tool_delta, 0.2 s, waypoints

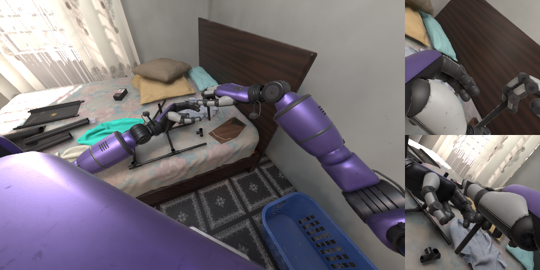R 72 479 636, -32 91 25, -71 -40 57, 0, tips 112 167 140, 42 141 184, 8 147 194, -23 137 185, -55 120 159. L -38 498 663, 99 9 8, 8 0 -100, 78, tips 26 -30 218, 41 -133 220, 11 -135 219, -17 -70 115, -37 -69 104. Camera 671, 0 72 69, 100 1 0

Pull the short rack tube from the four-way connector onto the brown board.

R501500500500500500500t500500500i487498498m514498500r500499500l500500500 L508500503502510500482t500491500i500512500m500512500r500500500l500500500
